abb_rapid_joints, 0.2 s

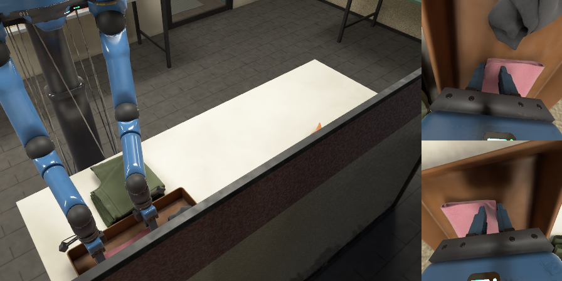R joints -5 27 57 0 -69 -91, 649 -169 32, 26 2 -96, -96 -9 -27, 26. L joints -20 29 55 -7 -69 -63, 628 46 32, 27 3 -96, 96 9 27, 33. Torso joints 757. Base. Camera 1401 -183 1246, -61 39 -69, 55 84 0
T_ROB_R: MoveAbsJ [-4.6,27.3,57.0,0.2,-68.9,-90.6], vmax, fine, tool0;
T_ROB_R: g_MoveTo 25.5;
T_ROB_L: MoveAbsJ [-19.8,28.8,54.5,-7.2,-69.1,-63.3], vmax, fine, tool0;
T_ROB_L: g_MoveTo 33.2;
Set_torso [757.0];
Set_base [0.0,0.0,0.0];

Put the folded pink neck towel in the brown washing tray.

T_ROB_R: MoveAbsJ [-4.6,27.7,57.0,0.3,-71.5,-91.0], vmax, fine, tool0;
T_ROB_R: g_MoveTo 46.3;
T_ROB_L: MoveAbsJ [-19.5,29.8,53.6,-6.0,-71.5,-64.0], vmax, fine, tool0;
T_ROB_L: g_MoveTo 47.2;
Set_base [0.0,-0.1,0.0];
